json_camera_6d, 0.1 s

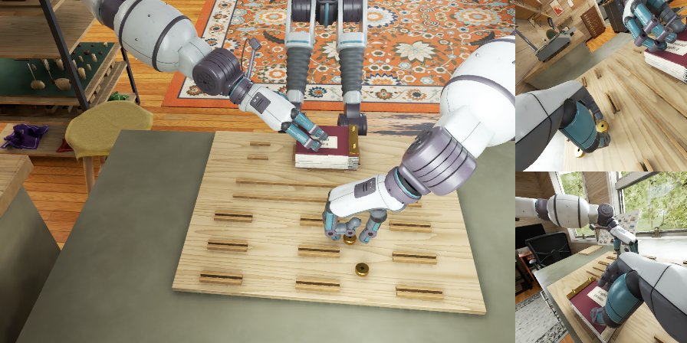R 123 -94 1069, 74 37 56, 33 52 -79, 49, tips 21 23 153, 30 93 154, 6 93 154. L 180 122 910, 6 71 70, 99 4 -12, 19, tips 21 -31 153, 23 -85 154, 9 -54 93. Base. Camera 772, -5 -71 -70
{"right": {"position": [0.123, -0.094, 1.069], "rotation": [0.586, -0.765, -0.266, 0.328, 0.525, -0.786], "gripper": 0.049, "thumb": [0.021, 0.023, 0.153], "index": [0.030, 0.093, 0.154], "middle": [0.006, 0.093, 0.154]}, "left": {"position": [0.180, 0.122, 0.910], "rotation": [0.114, -0.703, 0.702, 0.992, 0.041, -0.121], "gripper": 0.019, "thumb": [0.021, -0.031, 0.153], "index": [0.023, -0.085, 0.154], "middle": [0.009, -0.054, 0.093]}, "base": [0.000, 0.000, 0.000]}

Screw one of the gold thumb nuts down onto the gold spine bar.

{"right": {"position": [0.124, -0.091, 1.071], "rotation": [0.587, -0.765, -0.265, 0.326, 0.523, -0.788], "gripper": 0.049, "thumb": [0.021, 0.024, 0.153], "index": [0.030, 0.093, 0.154], "middle": [0.006, 0.092, 0.154]}, "left": {"position": [0.180, 0.124, 0.914], "rotation": [0.115, -0.701, 0.704, 0.992, 0.041, -0.121], "gripper": 0.019, "thumb": [0.021, -0.031, 0.153], "index": [0.022, -0.086, 0.154], "middle": [0.009, -0.054, 0.093]}, "base": [0.000, 0.000, 0.000]}
